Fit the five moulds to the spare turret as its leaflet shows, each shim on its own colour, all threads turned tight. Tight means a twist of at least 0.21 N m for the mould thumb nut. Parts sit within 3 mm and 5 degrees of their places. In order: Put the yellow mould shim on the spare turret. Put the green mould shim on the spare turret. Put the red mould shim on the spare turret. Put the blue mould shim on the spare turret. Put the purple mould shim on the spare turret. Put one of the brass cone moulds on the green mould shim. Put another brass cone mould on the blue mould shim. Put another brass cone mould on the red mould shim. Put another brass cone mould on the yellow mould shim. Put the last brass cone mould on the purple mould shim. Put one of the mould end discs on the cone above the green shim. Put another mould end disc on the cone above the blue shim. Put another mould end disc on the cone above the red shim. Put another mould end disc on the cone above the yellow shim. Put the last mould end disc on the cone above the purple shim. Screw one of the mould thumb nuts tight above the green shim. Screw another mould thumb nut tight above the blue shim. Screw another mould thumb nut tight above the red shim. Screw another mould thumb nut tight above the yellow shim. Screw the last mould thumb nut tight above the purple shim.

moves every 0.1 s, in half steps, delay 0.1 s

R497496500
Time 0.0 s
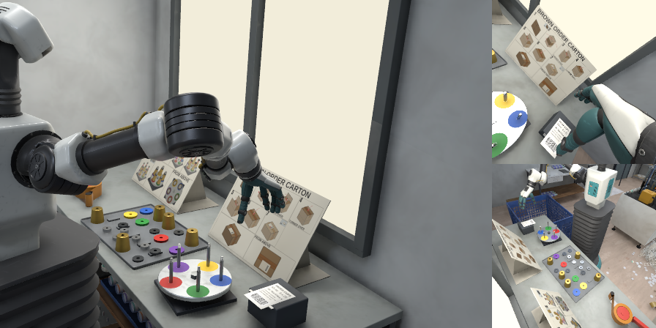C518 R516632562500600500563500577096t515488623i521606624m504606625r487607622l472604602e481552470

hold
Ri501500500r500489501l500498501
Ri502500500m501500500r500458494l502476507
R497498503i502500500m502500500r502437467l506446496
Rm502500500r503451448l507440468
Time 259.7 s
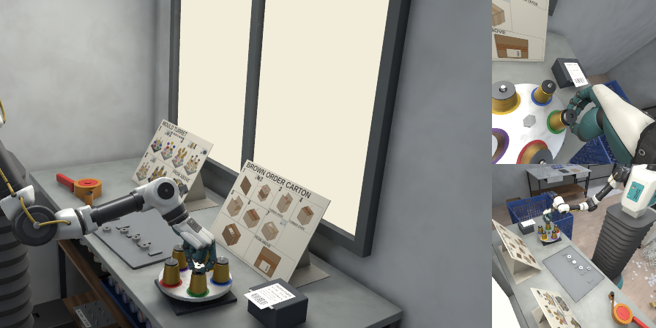C518 R481671559499600502589502454015t504533622i526564625m505561623r490541557l479541552e384637542

R497492506499552499500t513532486i496483494m501488495r500501499l500501499
hold
Rt514526489i496482494m500492497r500502499
Rt512516494i498484495m499492497
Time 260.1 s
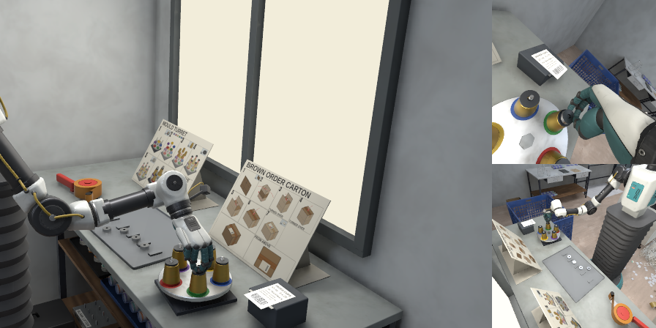C518 R481670558500600500568500427000t505547618i523562625m507556622r490542556l478542551e387636548

R499500510501508501500t512511497i498486496m499494498
R499502510503548500500t511508499i498487497m500495499
R498502511503588500500t511503501i499490498m500497500
R496502513503604500500t511500502i499493498m500497500
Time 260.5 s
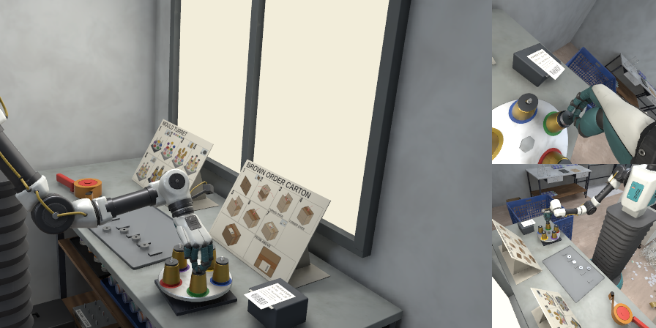C518 R481670558501600500553500415000t504548618i523560625m506557623r490543556l478542551e391632555

R495502512501602501500t512496504i500495499m500497500
R495500512501574501500t512492505i499497499m500497499r500500501
R495500512501538501500t511489506i500498500m500497499r500499502l501499501
Rt511487506i500499500m500497499r500499503l501499502
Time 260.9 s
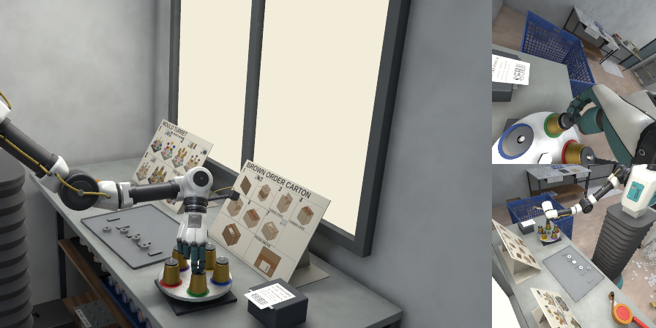C518 R481670558501600499499499400000t504552617i524558625m507560626r490543556l478542551e400623564

R498500511t511486506r500499503l501499503
Rm499497499r500499503l500499503
Rt510485506i499500499r500499503l500499503
Rt506486506m500498499
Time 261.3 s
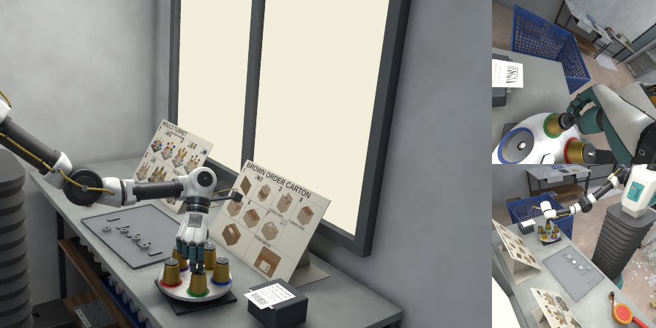C518 R480670558500600499494499400000t505552617i524558626m507561626r490542560l479540554e402621565

Rt505481506i500504500m500502499r500500502l500500502
Rt504474507i500510501m500508500r500500502l500500502
Rt506470507i500513500m500512500
Rt506467508i500510500r500500502l500500502
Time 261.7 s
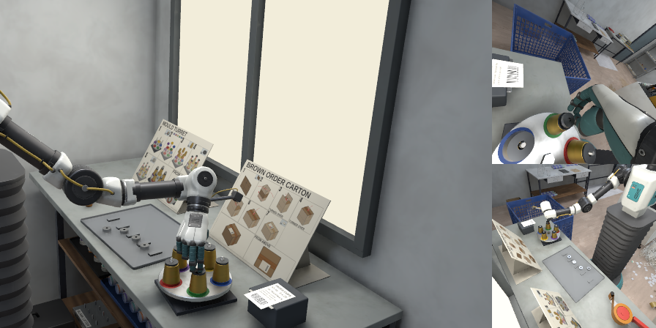C518 R481670558500600499494499400001t505550617i524566626m506566625r490541563l478540557e402621565

Rt509464508r500500502
Rt511460508
Rt514456507r500499501l501500501
Rt517453506r500499501
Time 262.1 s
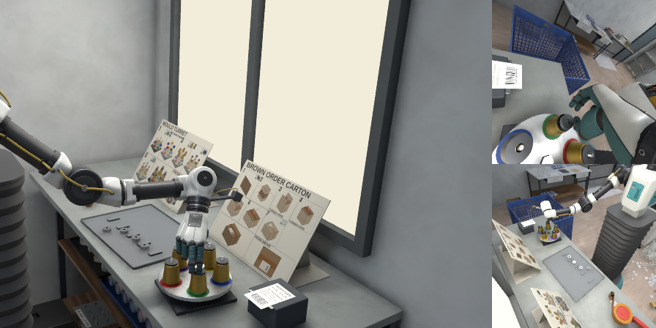C518 R481669557501600499494499400021t506537619i524573625m507573626r490541565l478540559e402621565

Rt519455503
R496514510503500500500t519463500
Rt512481500
R493492502500496500500t497516501
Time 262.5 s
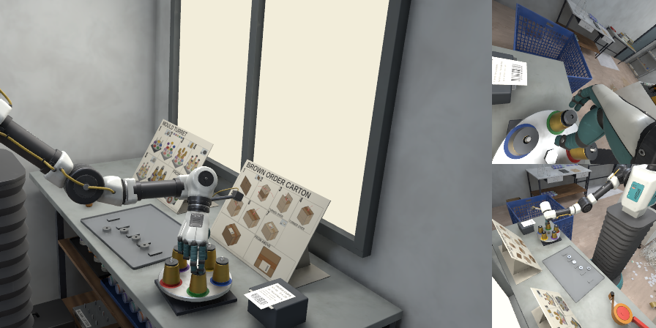C518 R482671560501600500494500400063t526495623i524573625m507573626r490540566l479540559e402620566

R486478512500480500500t492523502
R483468528500462500500t493518501
R483468552501442501500t495509500
R482474568501430501500
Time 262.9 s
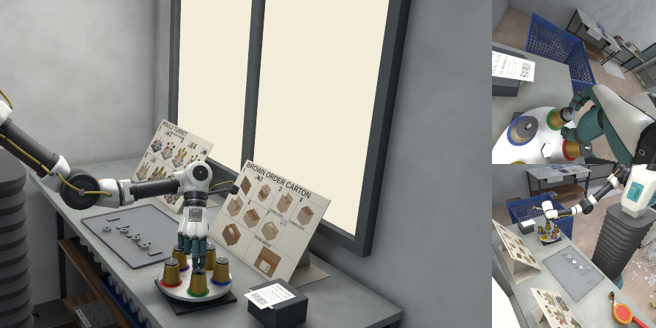C518 R480667563500600500511500401041t518517625i524573625m507573626r490540566l479540559e399624565

R480482579500426500500
R479486580501424499500
R479490580501424499500
R480492579500424500500
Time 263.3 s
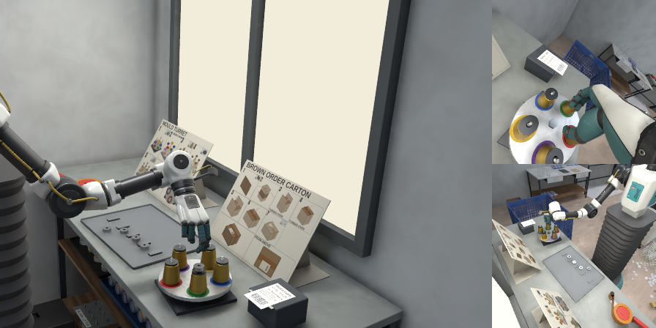C518 R477663581500600501563501422039t516520625i524573625m507573626r490540566l479540559e387633568

R479494580500424500500
R479494580500424500500
R479496580501424501500
R480494582501424501500
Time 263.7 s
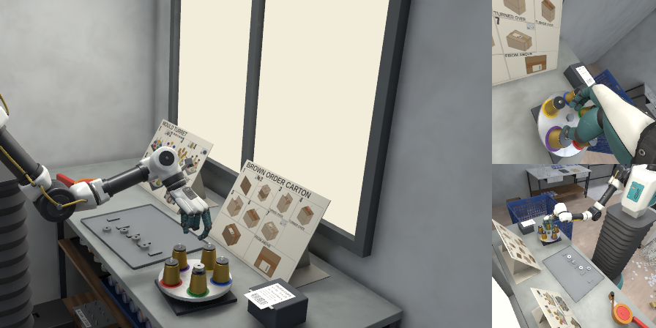C518 R474663594499600500591501458039t516520625i524573625m507573626r490540566l479540559e381636571

R480496579501426499500
R483498570501434499500
R488498543501458499500
R492496517
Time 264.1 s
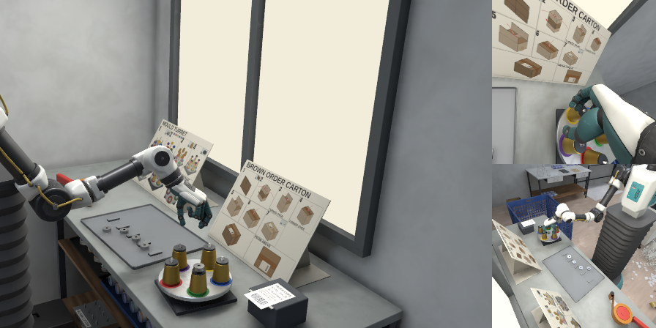C518 R471663609498600500600502504039t516520625i524573625m507573626r490540566l479540559e377637574

hold
R496498499500500500500
hold
hold
B498500505
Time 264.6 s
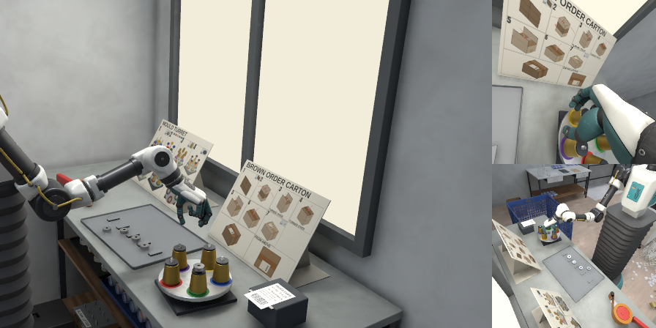C518 R471663610499600500600501508039t516520625i524573625m507573626r490540566l479540559e376637574

B495499516
R496496499 B490498532
B484496547
B480495558
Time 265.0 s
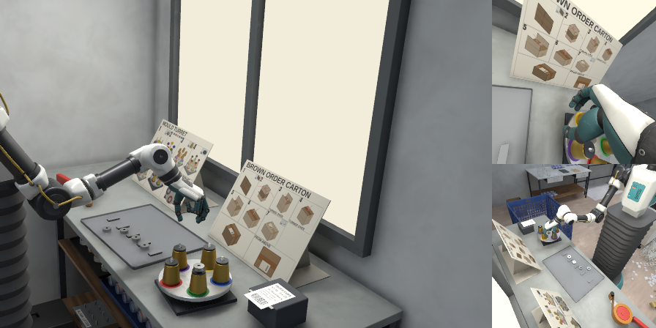C518 R466663621499600500599501516039t516520625i524573625m507573626r490540566l479540559e374637576

B478495567
B477495571
B476494571
B477494568
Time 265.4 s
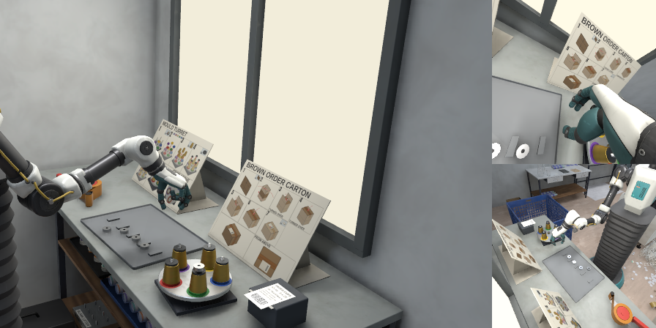C518 R450662639499600500594501533039t516520625i524573625m507573626r490540566l479540559e370637580

B481495561
B485496549
B489497534
B494499517
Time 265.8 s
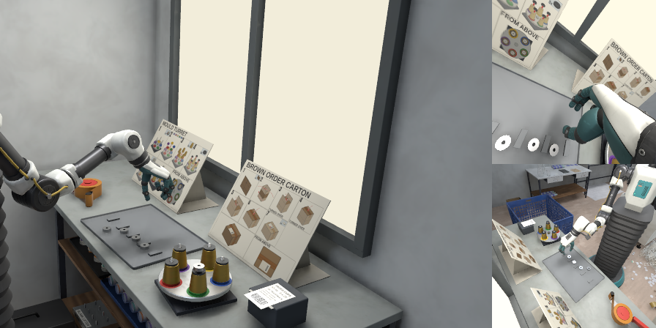C518 R435663656499600500587501548039t516520625i524573625m507573626r490540566l479540559e365636585

hold
hold
R494500500500498500500i500501500 B500500500
R474510484500488500500
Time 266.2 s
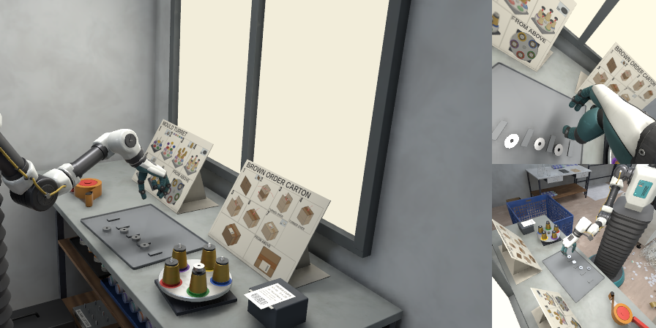C518 R433663657499600500587501550039t516520625i524573625m507573626r490540566l479540559e364636585

R450524469500476500500
R443548465501468499500
R452568473501466499500
R467584483500466500500
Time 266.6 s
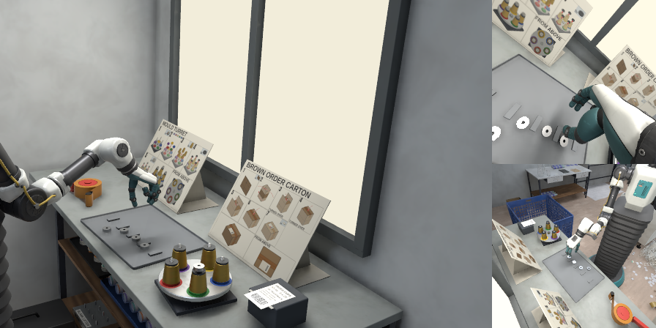C518 R425670653499600500577501563039t516520625i524574625m507573626r490540566l479540559e359641579

R480590490500464500500
R490584493501468499500
R493574496501472499500
R496544499
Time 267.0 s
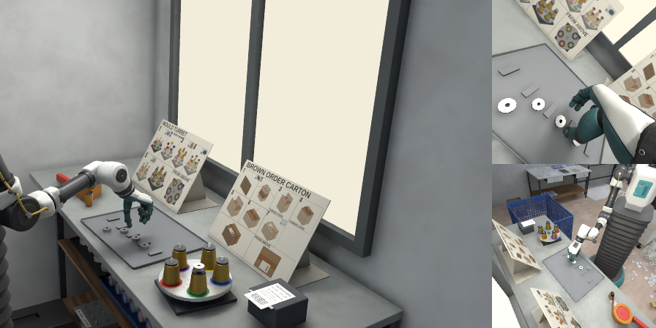C518 R421687651500600500561500579039t516520625i524574625m507573626r490540566l479540559e357644570

R499516499500494500500
hold
hold
R497496500
hold
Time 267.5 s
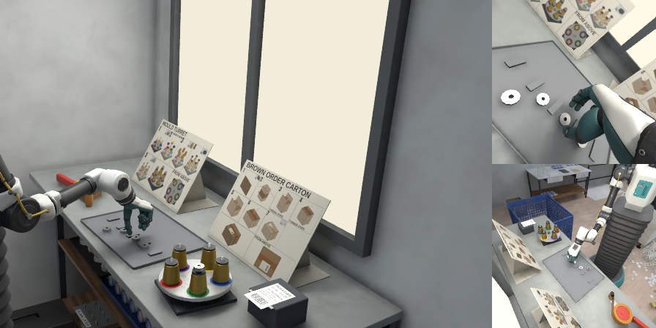C518 R421691651500600500557500582039t516520625i524574625m507573626r490540566l479540559e358645569

hold
R497496503
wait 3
R497508497
R497518495501498499500
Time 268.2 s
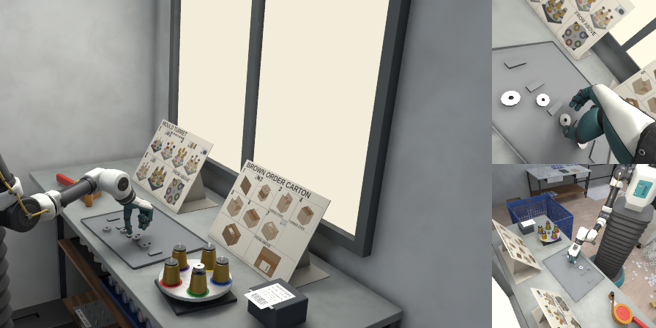C518 R421691651500600500557500582039t516520625i524574625m507573626r490540566l479540559e358645569

R497524495
R498518496
R499514499
R497512500
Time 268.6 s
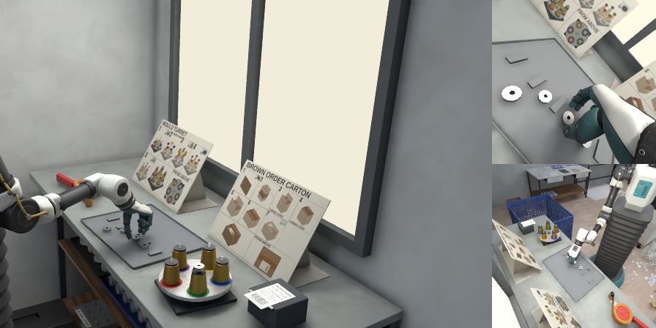C518 R421695650500600500556500583039t516520625i524574625m507573626r490540566l479540559e358645568

R497510500
R499506501
R499506499
R497504500
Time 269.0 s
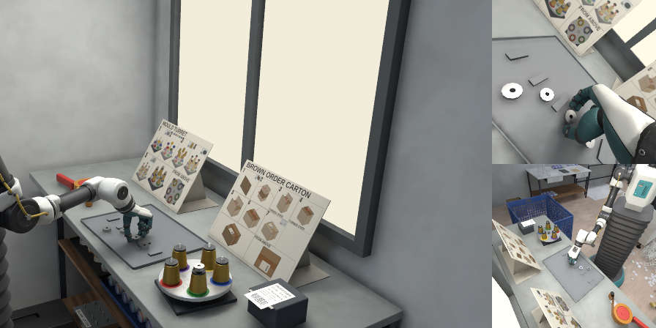C518 R421698650500600500556500583039t516520625i524574625m507573626r490540566l479540559e358645568

R497502500
hold
hold
Rt499506500i500495500m500494500
hold
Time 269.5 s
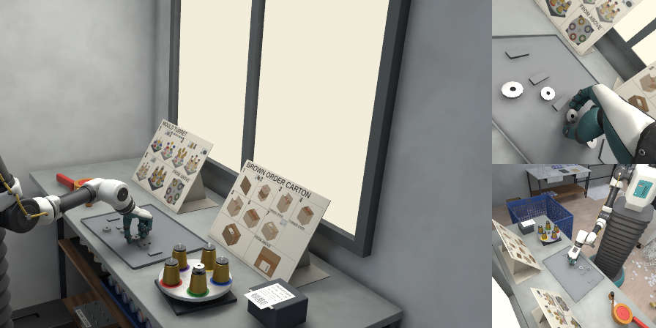C518 R421699650500600500556500583039t515520625i524574625m507573626r490540566l479540559e358645568

Rt500506500i500494500m500494500
Rt500506500i500494500m500494500
Rt500506500i500494500m500494500
Rt500502500i500494500m500499500
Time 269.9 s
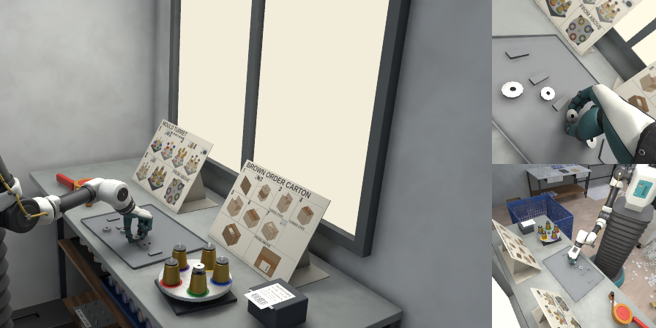C518 R421699650500600500556500583025t515526625i524566626m507566626r490540566l479540559e358645568

Rt500504499i500499500m500498499
Rt501509498i499497499m499495498
Rt501514496i499495498m499493497r500500497l500500497
hold
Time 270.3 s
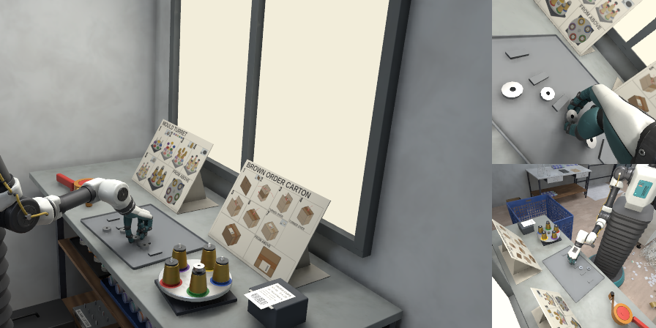C518 R421699650500600500556500583023t515526625i524564626m506565626r490540566l479540559e358645568

R497496500r500500497
R497486500r500500497l501500498
R500474500m500493498l501501498
R500460500r500500497l500501498
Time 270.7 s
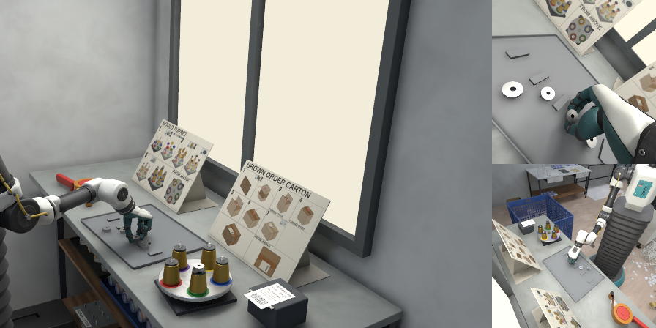C518 R421698650500600500556500583022t515527625i524564625m506565626r491540561l479540556e358645568

R501450496499498499500
R512432487r500501497l500500498
R527416473500496500500
R544414454500494500500t500513497i499494498m500492497l500501498
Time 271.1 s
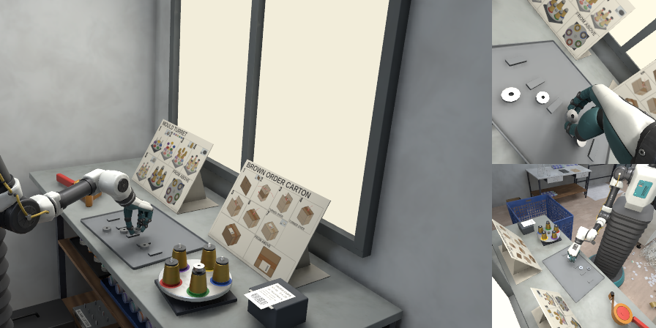C518 R423687649501600500555500583022t515528625i524564625m506565626r491541558l479541553e360645566

R559422440499494501500t500515496i499493498r499501499l500501498
R570434428499494501500t501516496m500491497r499501499
R575444425500494500500
R578456419500494500500r500501499
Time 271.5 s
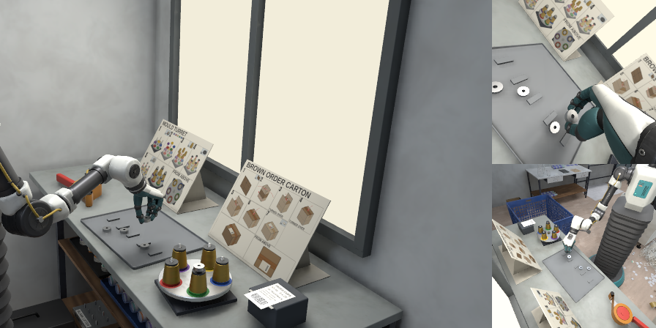C518 R433675639500600500552500585022t515528625i524564625m506565626r490541557l478541551e372643557

R581462419500494500500t501512497i499495499m499493497
R581470419500494500500r500501499
R582474418500494500500
R583478416500494500500
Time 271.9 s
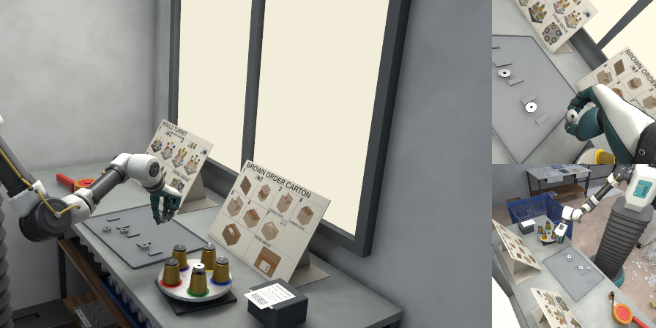C518 R451667621501600500548500588022t515528625i524564626m506565626r490542556l478542551e394630534

R583480416500494500500
R583484416500494500500
R583484416500494500500
R585486415500494500500
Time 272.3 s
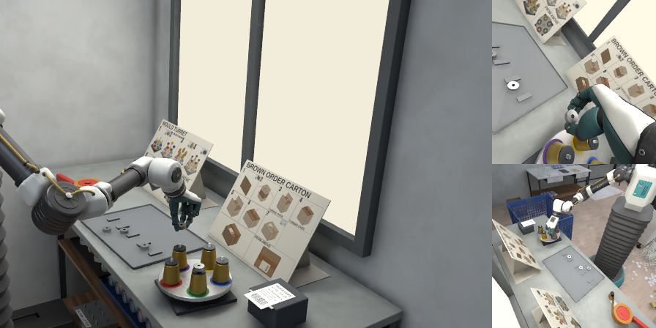C518 R465665606500600500545500589022t515528625i524564626m506565626r490543556l478542551e404617522

R583488416500494500500
R583492416
R583492419500496500500t501514497i499493498m500492497
R579494421499494499500t501515496m500491497
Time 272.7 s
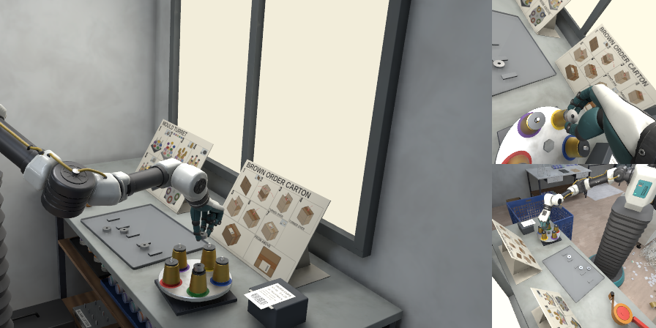C518 R485663587500600500541500591022t515528625i524564626m506565626r490543556l478542551e412603518

R568494430499494499500t502516496i499492498
R540496458
R513496485500498500500t501514496i499494498m500492497
Rt501516496i498493498
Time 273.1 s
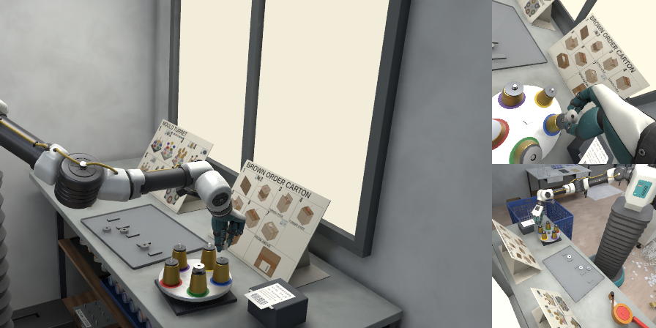C518 R497663575500600500539500592021t515527625i524563626m506564626r490543556l478542551e415602525

Rt501512497i499495498m500493497
hold
R496496499
hold
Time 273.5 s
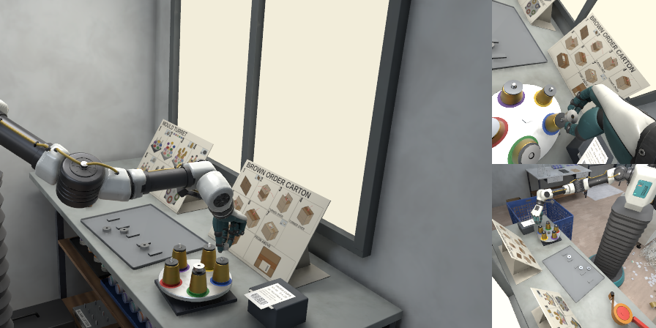C518 R496663575500600500538500592022t515527625i524563625m506564626r490543556l478542551e415602525

R494496497
hold
hold
hold
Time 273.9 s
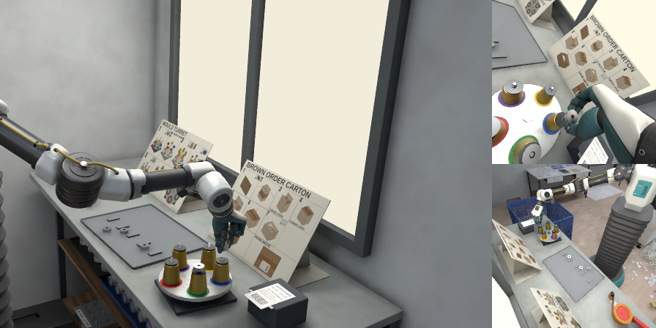C518 R496663575500600499538501592022t515527625i524563625m506564626r490543556l478542551e415602524

R495510503
R495522503
R493524505
R496514502
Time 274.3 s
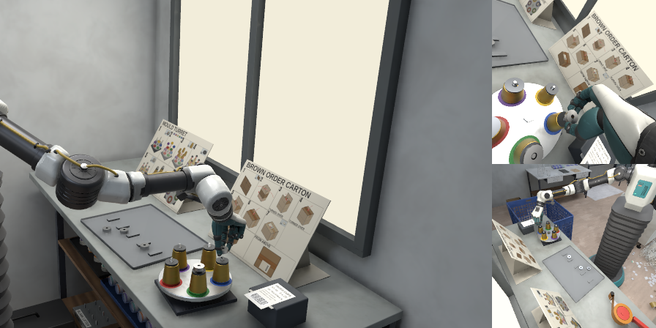C518 R496666576500600500538500592022t515527625i524563625m506564626r490543556l478542551e414604526

R496510499
R496510499
R494508500
R496506502500504500500
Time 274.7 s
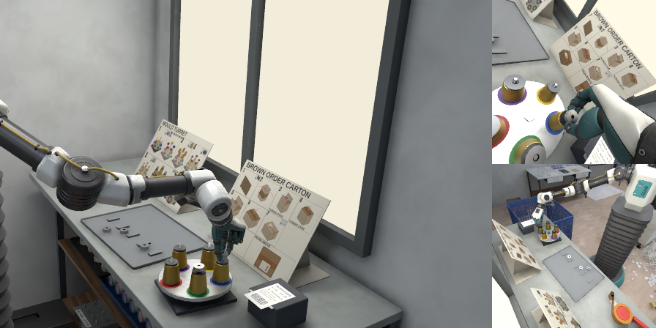C518 R496669575500600499538501592022t515527625i524563625m506564626r490543556l478542551e414605528

R497502500499526499500
R496498499499550499500
R496498499500564500500t502515496
R496498499500568500500t502517495i498494498m500492497
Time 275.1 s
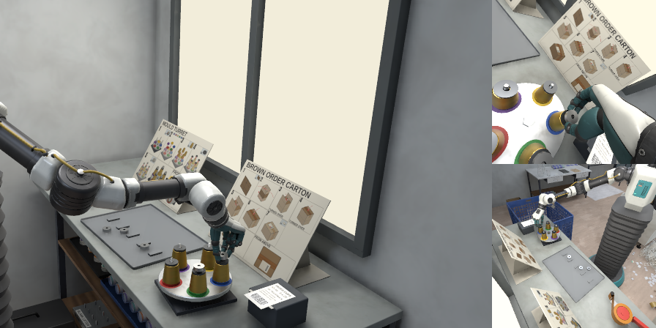C518 R496670576500600499561501579022t514527625i524563625m507564625r490543556l478542551e411607521

R497498500500568500500i498493498
R496496502501570499500t502516496m499491497
R497496500501568499500
R497496500500546500500
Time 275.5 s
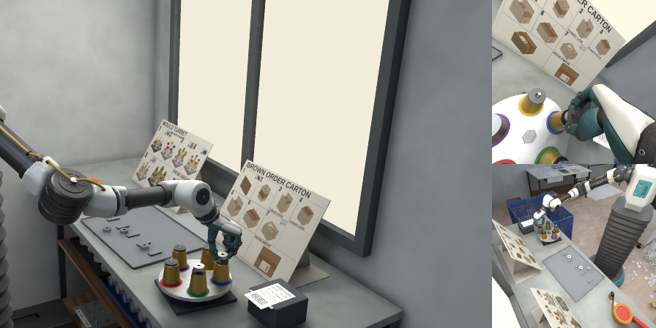C518 R496670576500600500590500544021t515528624i523564625m506565626r490543556l478542551e407611519

R497496500500522500500t502514496i499493498
Rt502513497i499494499m500492497
Rt502512498i499495499m500493498
hold
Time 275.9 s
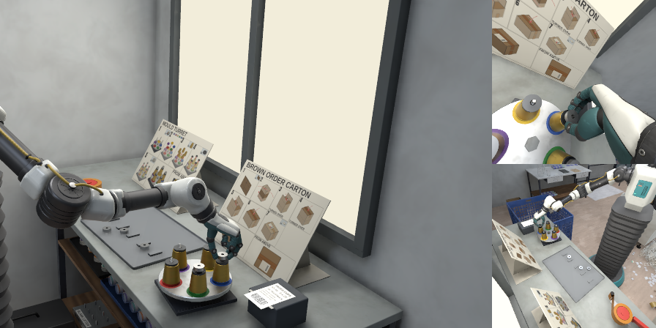C518 R496670576500600500594500535022t515527625i523564625m506565626r490543556l478542551e406613520

R501498501t501507499i500497499m500496499
R512498505t500501500i500499500m500499500
R516498512t500499499i500502500m500502500
R513498525t500498499i500505500m500505500
R512498532t500500499i500508500m500508500r500499502l500499501
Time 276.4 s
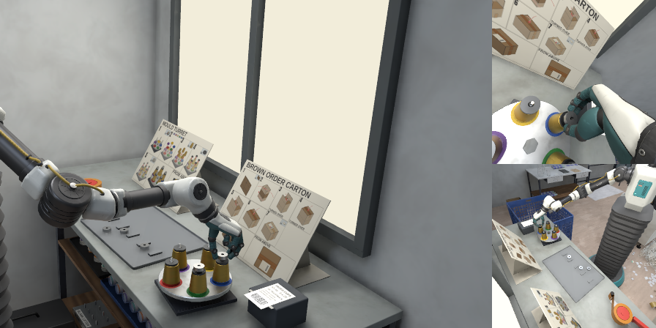C518 R497670576500600500594501535028t514521626i523563625m506564626r490543556l478542551e407614524

R519496530t501503499r500499504l500499503
R524496521t502507499l500499503
R529496507t501511498r500499506l501499505
R528494490t499514498l500499503
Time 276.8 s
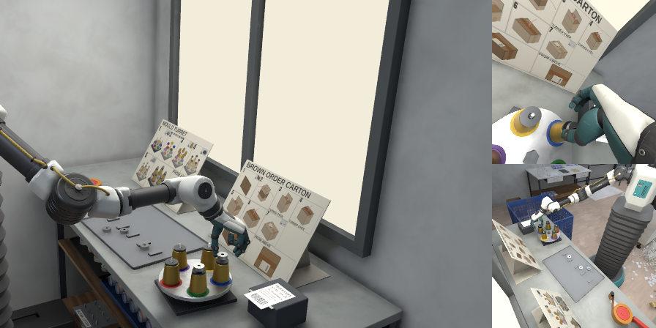C518 R500670581499600500594501535044t517513625i523571625m506572626r490541559l478540553e407617533

R526494475t496514498r500500503l500500503
R514496464t493511498r500500502l500500502
R499496459t490506499r500500502
R483496466t490498500l501500501
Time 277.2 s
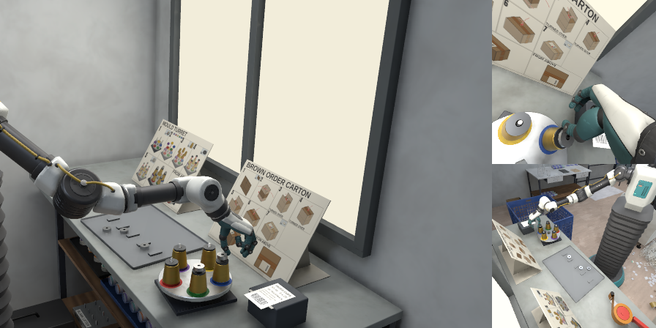C518 R505670579500600500594500535027t521530622i523571625m506572626r490541564l478540558e409615536

R469498478t493493502r500500501l501500501
R464498495t495489502
R464498510t499487503
R472498526t502487503
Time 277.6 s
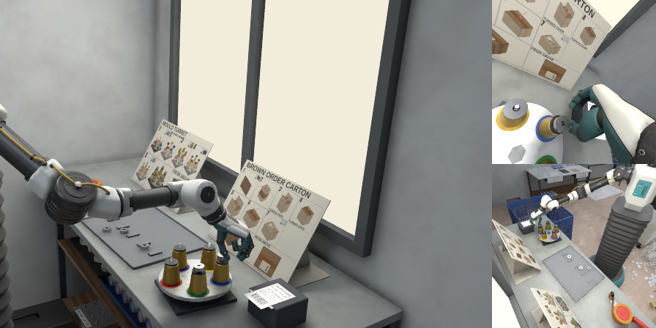C518 R501670574500600499594500535027t508530622i523571625m506572626r490541566l479540559e407614525

R484498536t506490502
R498496538t509495501
R512496532t510501501
R524496521t509506500
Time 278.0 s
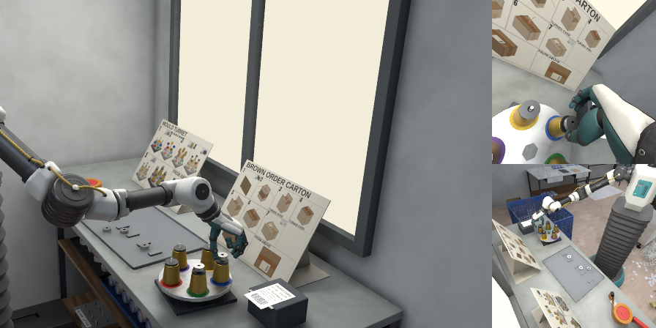C518 R499670578500600499594501535043t509513625i523571625m506572626r490541566l479540559e407616528

R529496507t506509500
R529496491t502512499
R523496478t498513499
R512496465t495512499
